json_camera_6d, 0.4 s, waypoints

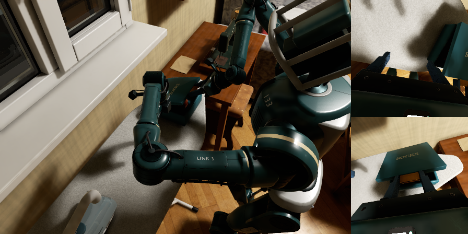R 81 -116 1107, -67 18 72, 46 -66 60, 50. L -59 13 983, 4 61 79, 38 -74 55, 98. Base. Camera 1762, 0 -67 -74
{"right": {"position": [0.081, -0.116, 1.107], "rotation": [-0.583, -0.727, -0.362, 0.456, -0.662, 0.595], "gripper": 0.050}, "left": {"position": [-0.059, 0.013, 0.983], "rotation": [-0.926, -0.277, 0.256, 0.375, -0.745, 0.552], "gripper": 0.098}, "base": [0.000, 0.000, 0.000]}

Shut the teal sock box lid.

{"right": {"position": [0.096, -0.079, 1.137], "rotation": [-0.669, -0.695, -0.264, 0.457, -0.665, 0.591], "gripper": 0.048}, "left": {"position": [-0.059, 0.013, 0.983], "rotation": [-0.926, -0.277, 0.256, 0.375, -0.745, 0.552], "gripper": 0.098}, "base": [0.000, 0.000, 0.000]}
